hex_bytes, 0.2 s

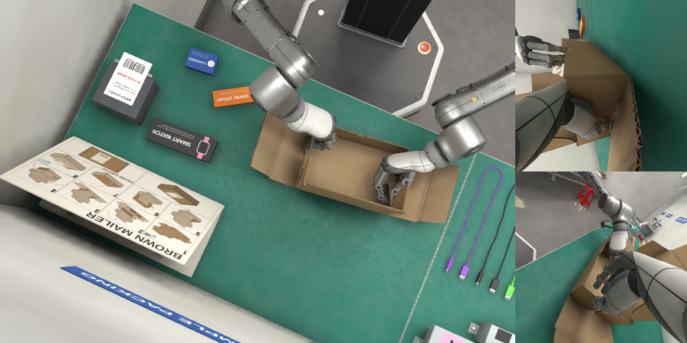R 125 1320 271, -4 99 -14, 96 0 -29, 13, tips 16 35 134, 26 64 135, 5 64 135, -12 65 131. L 310 1391 133, -22 62 -75, 96 -1 -29, 0, tips 18 -45 133, 23 -59 135, 6 -57 134, -12 -55 130. Base. Camera 1414, 0 99 14, 100 0 0

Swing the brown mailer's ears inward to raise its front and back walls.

7A58946B27F774283CCBF7F07C98077FB83E80481183F7FE7FF851808800800800800800800FFF800800800800800800800800800800800800800800800
